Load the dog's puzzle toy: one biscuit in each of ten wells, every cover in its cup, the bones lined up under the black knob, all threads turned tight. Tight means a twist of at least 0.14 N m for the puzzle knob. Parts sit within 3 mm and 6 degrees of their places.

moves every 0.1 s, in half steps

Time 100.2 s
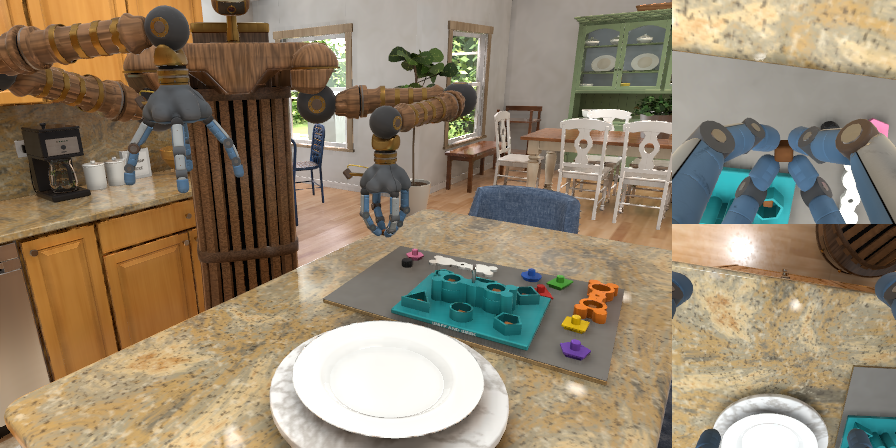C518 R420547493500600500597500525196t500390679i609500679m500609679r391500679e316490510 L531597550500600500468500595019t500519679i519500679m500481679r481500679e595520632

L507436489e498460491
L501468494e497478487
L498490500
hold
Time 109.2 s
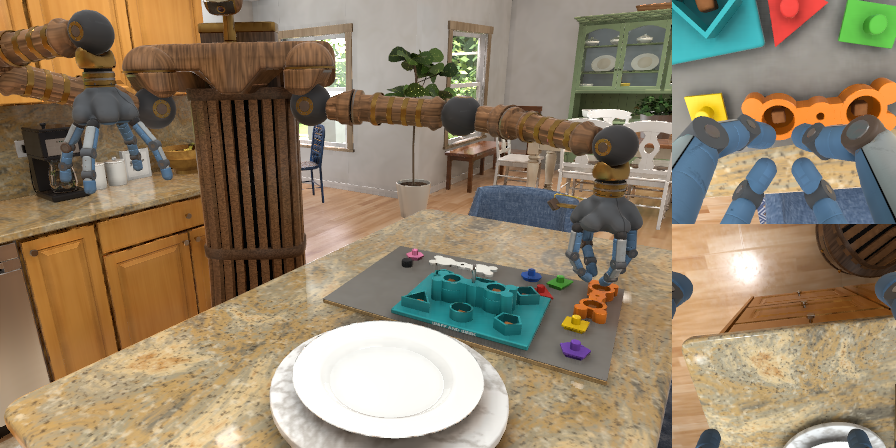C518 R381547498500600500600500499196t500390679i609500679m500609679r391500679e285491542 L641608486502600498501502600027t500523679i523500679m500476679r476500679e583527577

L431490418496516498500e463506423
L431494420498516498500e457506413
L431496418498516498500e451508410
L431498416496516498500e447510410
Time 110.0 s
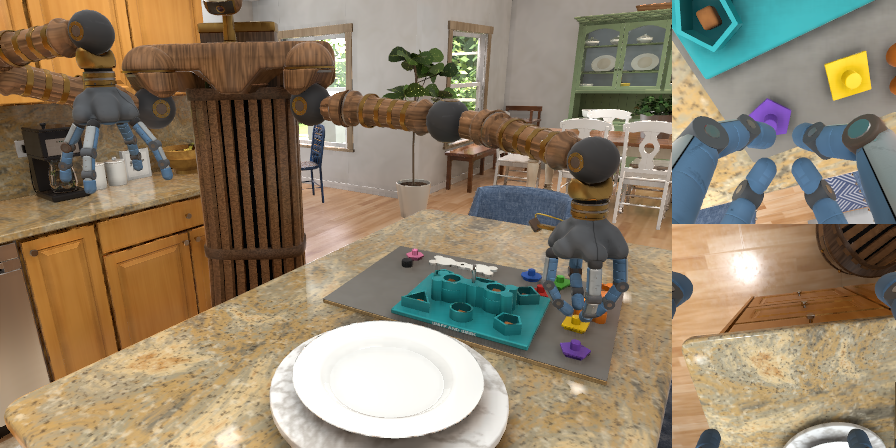C518 R381547498500600500600500499196t500390679i609500679m500609679r391500679e285490542 L614609450504600495523504597028t500524679i523500679m500476679r476500679e567528551

L484510489
hold
L496496506
hold
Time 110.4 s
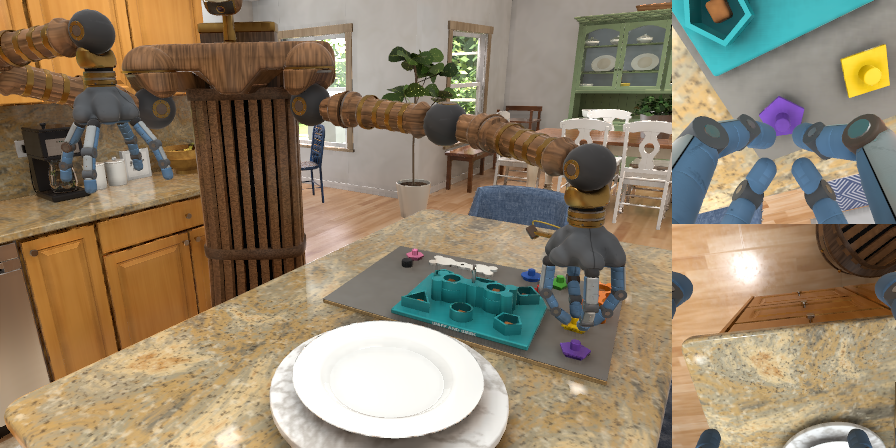C518 R381547499500600500600500499196t500390679i609500679m500609679r391500679e285490542 L613611448505600494523504597028t500524679i523500679m500476679r476500679e566529549

hold
L494526504
L494552504t500498500i498500500m500502500r502500500
L496554504t500497499i496500498m500505498r504500498
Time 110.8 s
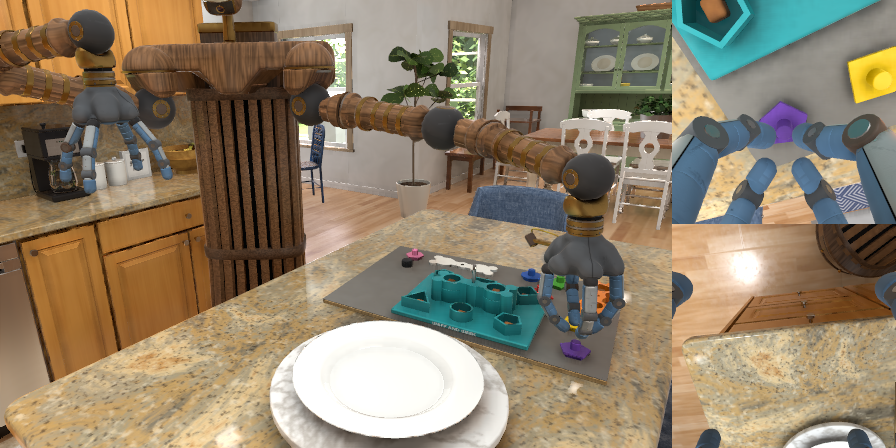C518 R381547499500600500600500499196t500390679i609500679m500609679r391500679e285490542 L612615448504600494523505597028t500524679i523500679m500476679r476500679e564533547

L496538504t500498500i499500500m500502500r502500500
L494522508t500497499i496500498m500504498r504500498
L492512508t500499501i500500501m500500501r500500501
Lt500496501i497500501m500503501r503500501
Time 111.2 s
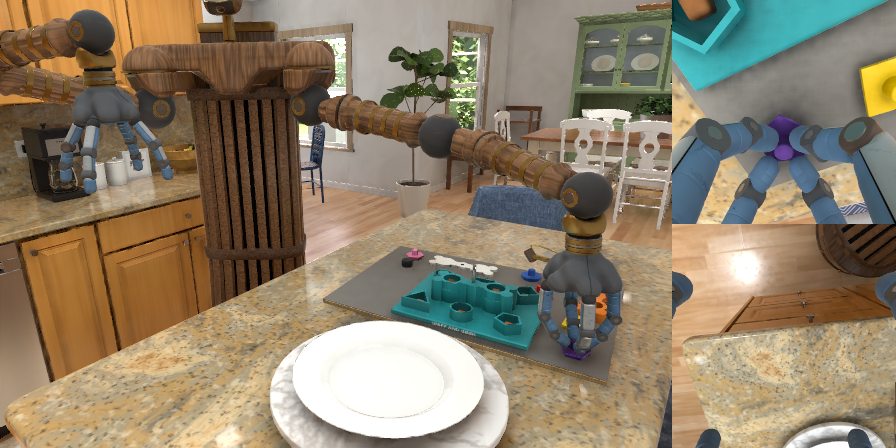C518 R381547499500600500600500499196t500390679i609500679m500609679r391500679e285490542 L613624448504600494523504597021t500520678i520500677m500480678r480500678e562537546

L492500506m500503501
Lt500495500i496500500m500505500r504500500
Lt500499500i495500500m500506500r505500500
Li499500500m500501500r505500500
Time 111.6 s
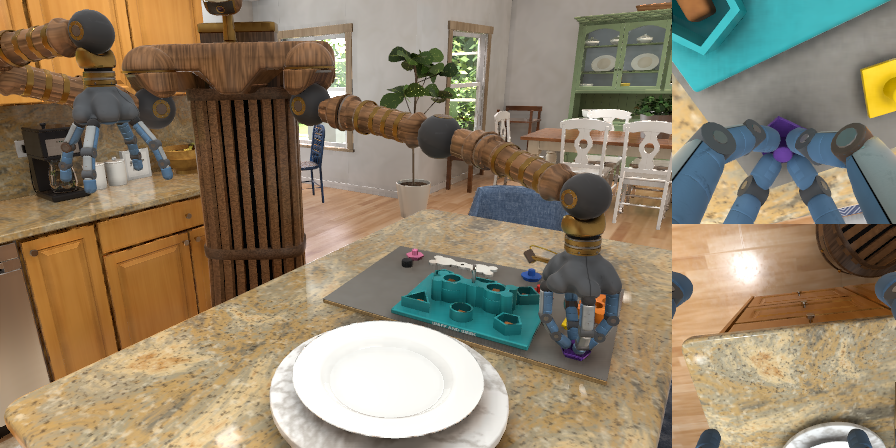C518 R381547499500600500600500499196t500390679i609500679m500609679r391500679e285490542 L613624448505600494523504597015t500517679i518500679m500482679r482500679e562537546

Lr505500500
L494496508t500494498i494500497m501507497r505500497
L492480508t500490495i488500493m500513493r510500493
L488462510500504500500t500489494i485500492m500515492r512500492
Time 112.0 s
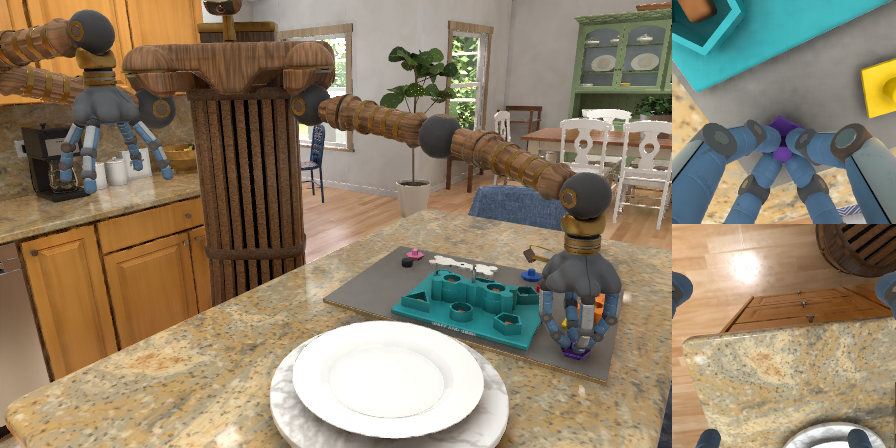C518 R381547498500600500600500499196t500390679i609500679m500609679r391500679e285490542 L612624448505600494523504597013t500516679i518500679m500483680r485500679e563536547

L477454519500514500500t500492496i488500494m500512494r509500495e515478516
L463460529500524500500r509500495
L457464533500530502500t500492496i488500494m501512494
L451468536500532502500t500491495i486500493m501514493r511500494
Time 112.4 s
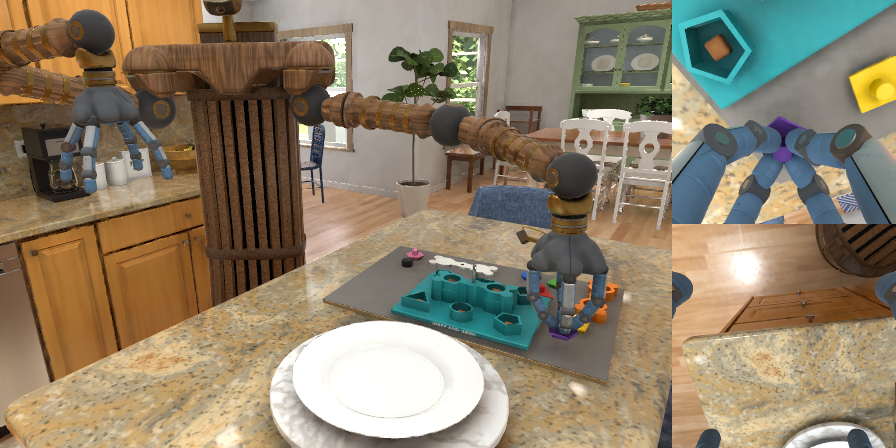C518 R381547499500600500600500499196t500390679i609500679m500609679r391500679e285490542 L606615452504600494538504592012t500516679i517500679m500484679r485500679e572531558

L449472536500534502500t500490494i485500491m501515491r513500492
L449474536500536502500t500489494i484500491m501516491
L449476536500534502500
L449482536500534502500e511498520
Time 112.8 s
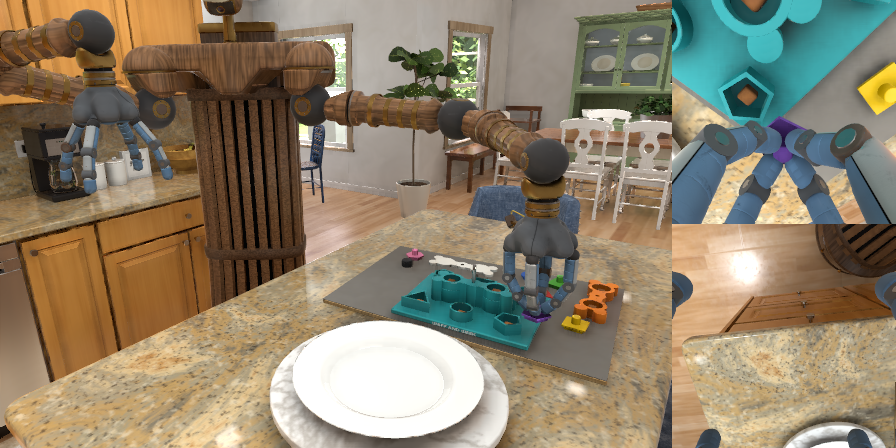C518 R381547498500600500600500499196t500390679i609500679m500609679r391500679e285491542 L595609460503600493560504580011t500516679i517500679m500484679r485500678e579528570

L451490534500532502500e509498518
L455502532500528502500
L467514525500518502500
L484518511
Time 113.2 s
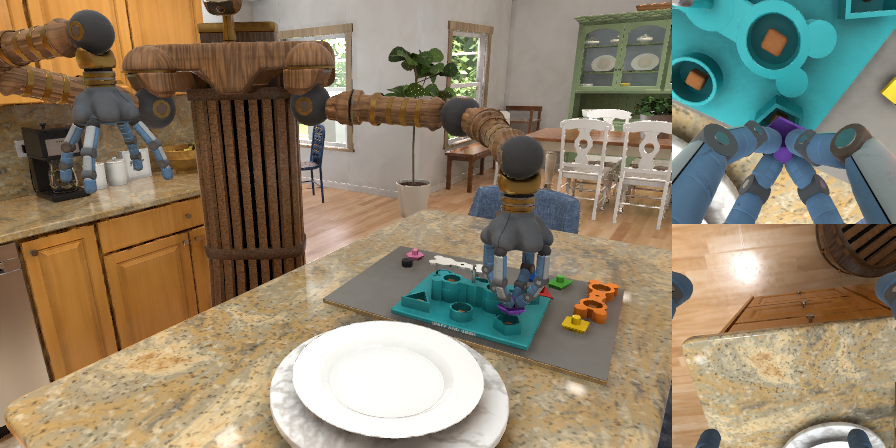C518 R381547499500600500600500499196t500390679i609500679m500609679r391500679e285490542 L587610466501600492575505566011t500516679i517500679m500484679r485500678e583528577

L496518504
L498508502
hold
hold
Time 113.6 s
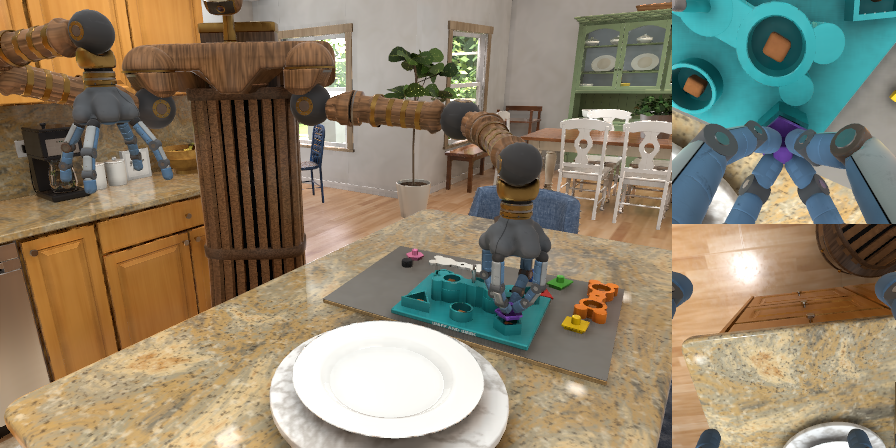C518 R381547498500600500600500499196t500390679i609500679m500609679r391500679e285490542 L586613466500600492575505566011t500516679i517500679m500484679r485500678e583530577

hold
hold
hold
L500498502
hold
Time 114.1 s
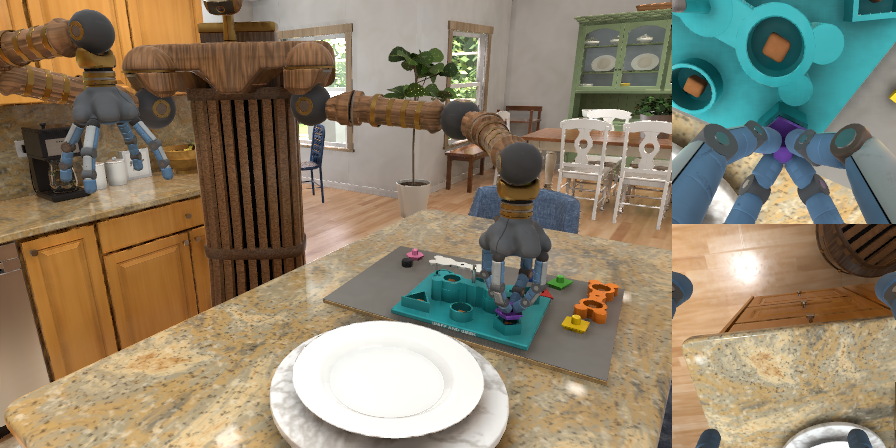C518 R381547498500600500600500499196t500390679i609500679m500609679r391500679e285490542 L587613466500600492575505566011t500516679i517500679m500484679r485500678e583530577

hold
L496498502
L496502500
L494506500500498500500
L496508502
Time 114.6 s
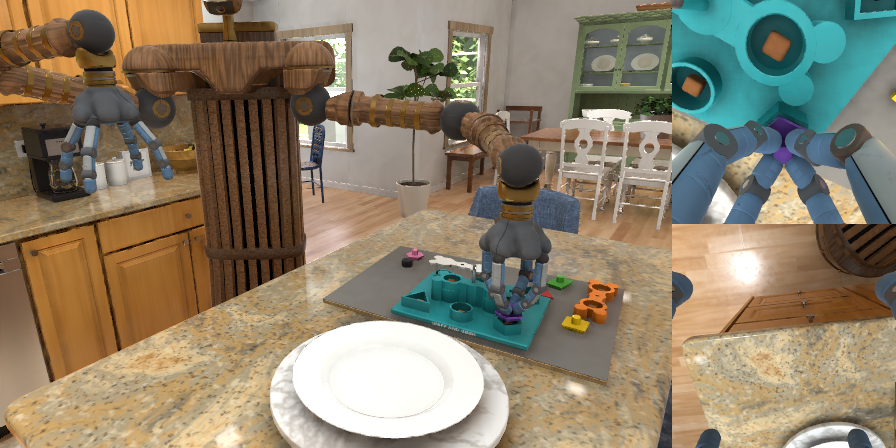C518 R381547499500600500600500499196t500390679i609500679m500609679r391500679e285490542 L586613466500600492575505566011t500516679i517500679m500484679r485500678e582531577

L496510502
L498510502
L498508502
hold
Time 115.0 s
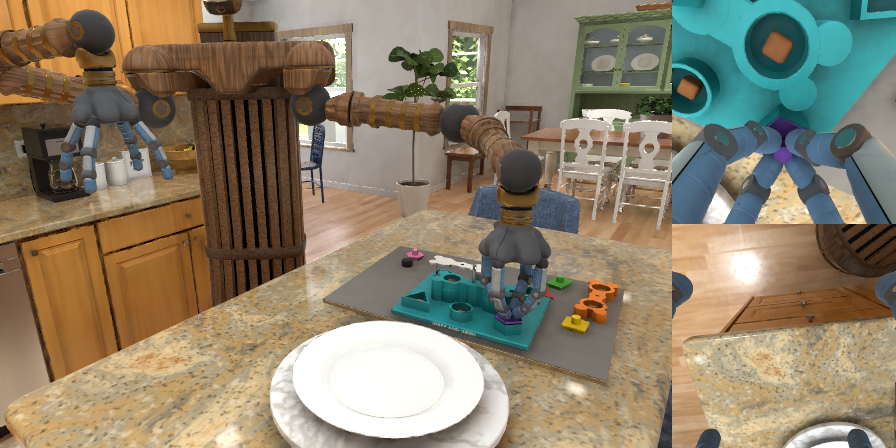C518 R381547498500600500600500499196t500390679i609500679m500609679r391500679e285490542 L586616465500600492575505566011t500515679i517500679m500484679r485500678e582532576

L496500504
hold
hold
Lt500492496i488500494m501512494r510500495
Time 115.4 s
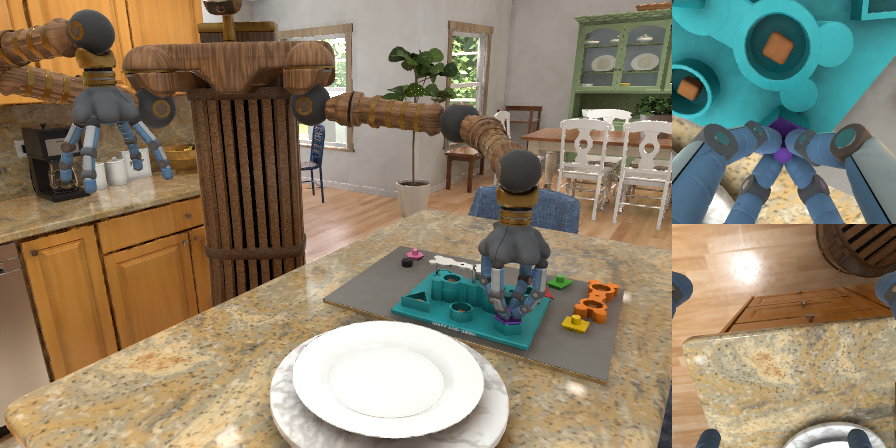C518 R381547499500600500600500499196t500390679i609500679m500609679r391500679e285490542 L586616466500600492575505566011t500515679i517500679m500484679r485500678e582532576

Lt500497498i496500498m500504498r503500498
Lt500501500i501500500m500499500r499500500
Lt500501500i501500500m500499500r499500500
Lt500502500i502500500m500498500r499500500
Lt500503500i502500500r498500500
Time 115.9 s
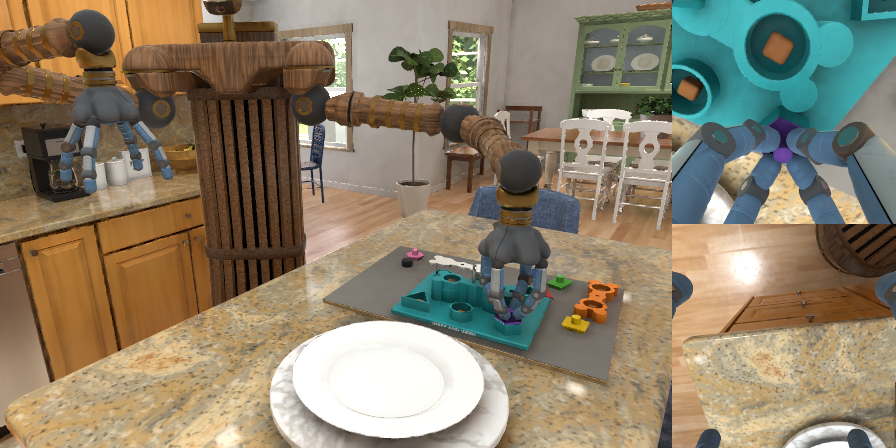C518 R381547499500600500600500499196t500390679i609500679m500609679r391500679e285490542 L586616466500600492575505566016t500517679i518500679m499482680r483500679e582532576

Lt500505500i505500500m500495499r496500499
Lt500506500i505500500m500496499r496500500
Li506500500
Lt500504500
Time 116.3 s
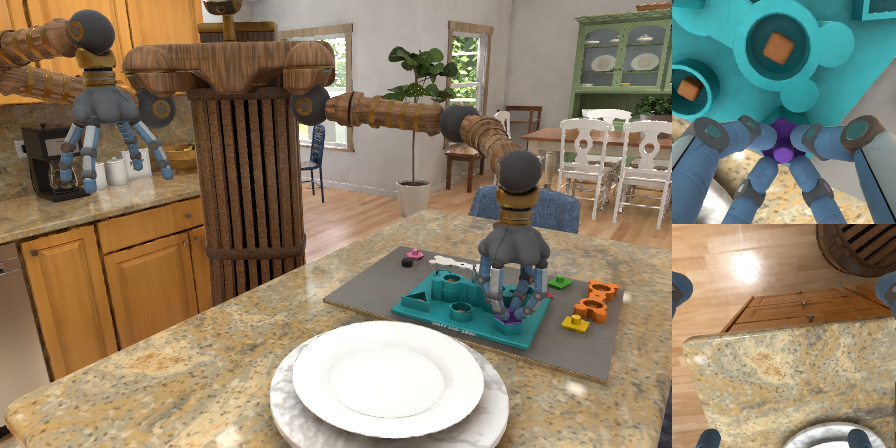C518 R381547498500600500600500499196t500390679i609500679m500609679r391500679e285490542 L586616466500600492575505566024t500522678i523500678m499478679r479500679e582532576

L498494502t500505500i505500500m501498500r497500500
L498474502t500504501i504500501
L506454504500498500500t500501501i501500501e495478482
L540448509502488500500t500498500i498500500e495472482
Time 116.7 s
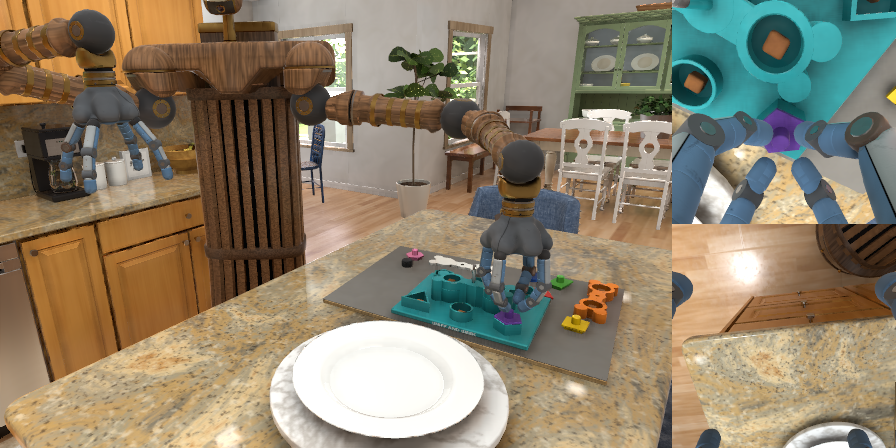C518 R381547498500600500600500499196t500390679i609500679m500609679r391500679e285490542 L588610466500600493574505568030t500526679i527500679m500476679r477500679e582529577

L577456515504476502500i497500500e491482476
L597478519506470502500e487498468
L605498518506468502500t500499500e481506461
L603512519506468500500e476516449
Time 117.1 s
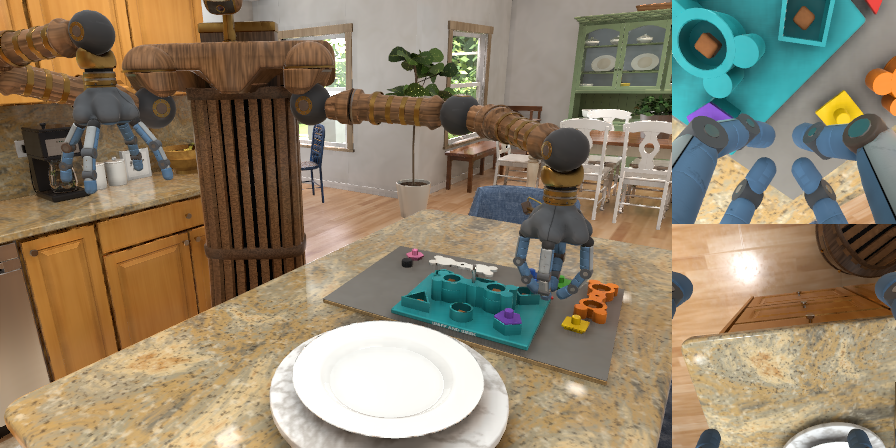C518 R381547499500600500600500499196t500390679i609500679m500609679r391500679e285490542 L607607469499600496559503581028t500524678i524500679m500476679r476500679e582527574

L597512515506470498500e468512441
L573520516504478498500e470520439
L544518511502488498500e472518445
L520512507
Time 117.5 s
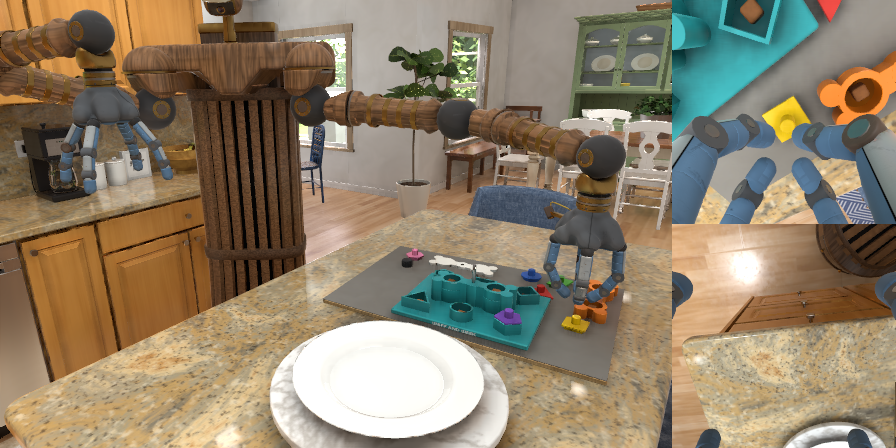C518 R381547498500600500600500499196t500390679i609500679m500609679r391500679e285491542 L624610471499600500544501590028t500524679i524500679m500476679r476500679e578528567

L504502506500498498500
hold
L496498504500500498500
L496502502
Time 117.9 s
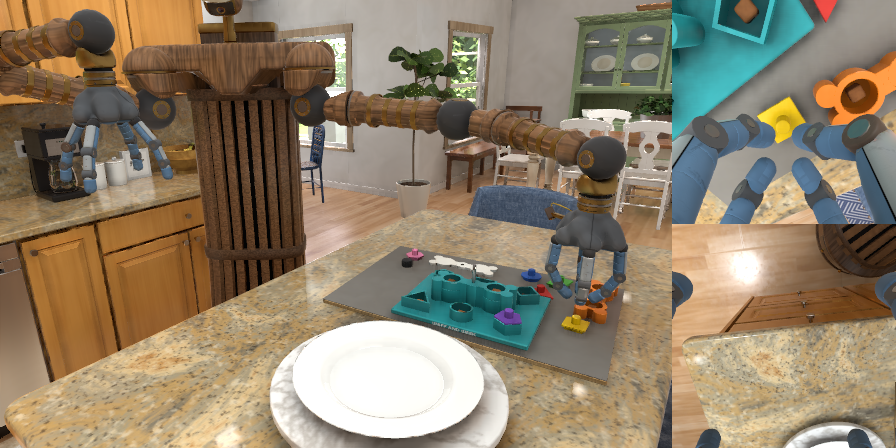C518 R381547499500600500600500499196t500390679i609500679m500609679r391500679e285491542 L625611472500600500544500590028t500524679i524500679m500476679r476500679e578529567

L494526502
L494552502t500498500i498500500m500502500r502500500
L494554502t500498499i496500498m500504498r504500498
L494540502t500499500i498500500m500502500r501500500
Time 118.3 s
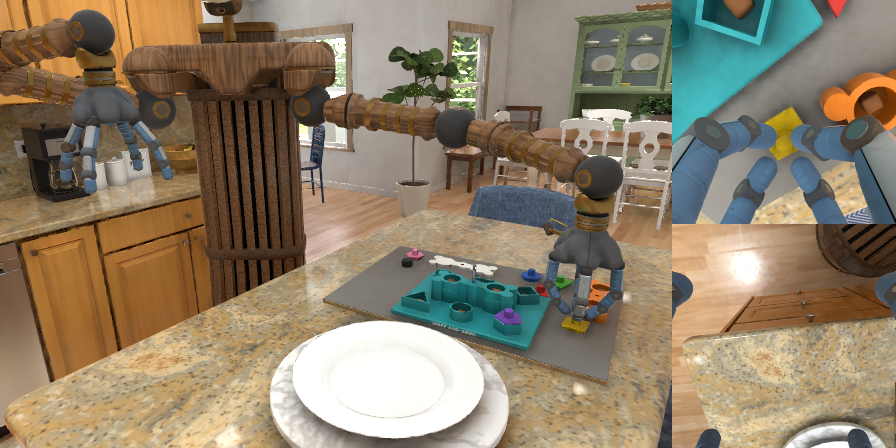C518 R381547498500600500600500499196t500390679i609500679m500609679r391500679e285491542 L625620471499600500544500590025t500522678i523500679m500478678r478500678e576534565

L496522504t500498499i496500498m500503498r503500498
L496510504t500495498i492500497m500507497r507500497
L496504504t500497501i497500501m500503501r503500501
L494502504t500498501i499500501
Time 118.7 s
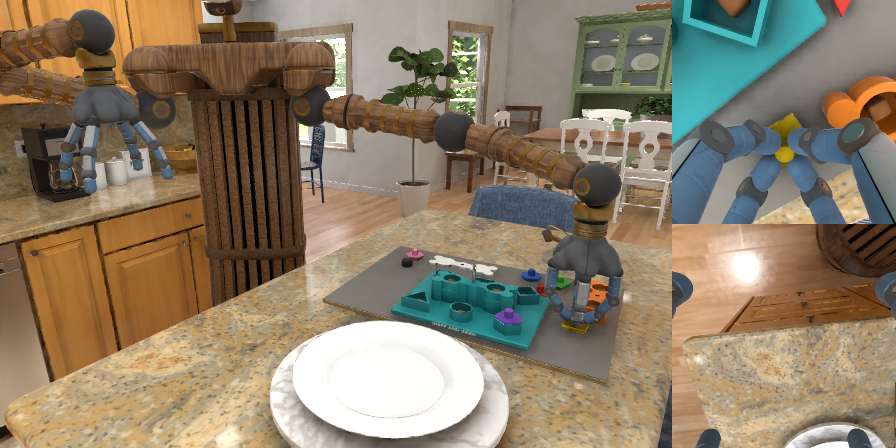C518 R381547499500600500600500499196t500390679i609500679m500609679r391500679e285491542 L625624471500600500544500590016t500519678i518500678m500482678r482500678e576536564

Lt500498501i504500501m500500502r495500502
Lt500496500i503500500m500504500
Lt500496500i503500501m500505500
Lt500500499i500500501m500501499r501500499
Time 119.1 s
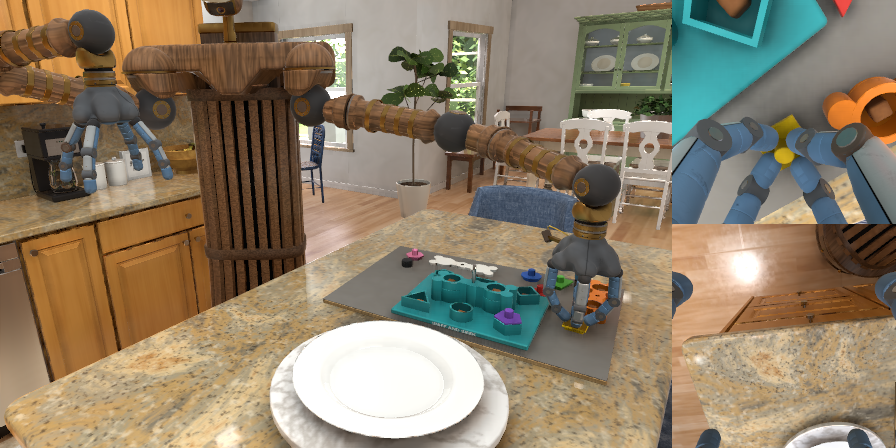C518 R381547499500600500600500499196t500390679i609500679m500609679r391500679e285491542 L624624471500600500544500590014t500517679i521500679m500483680r478500678e576536565

Lt500496497i494500497m500506496r508500497
Lt500492495i488500494m500512493r513500495
Lt500490495i486500493m500514492r514500494
L496498504i490500494r510500494
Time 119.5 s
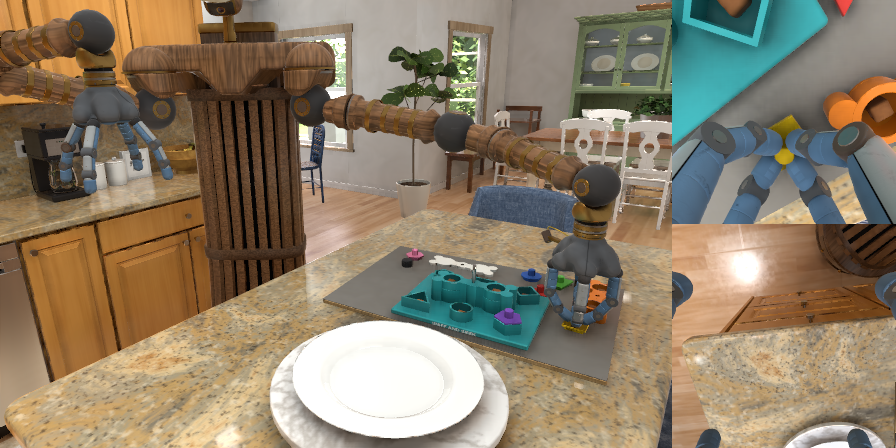C518 R381547498500600500600500499196t500390679i609500679m500609679r391500679e285491542 L624624471500600500544500590012t500516678i516500676m500484678r483500677e576536565

Li491500495
hold
hold
L492476506500498500500
